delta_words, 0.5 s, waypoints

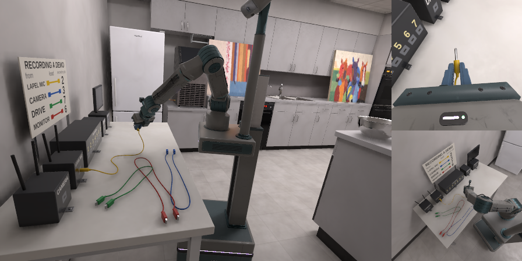R -304 343 1097, -46 72 52, 73 -1 68, 13. Base. Camera 470, 2 29 96, 100 -8 0

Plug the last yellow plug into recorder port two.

R left 20 up 10 near 80 ccw 33 close 13 B500500500
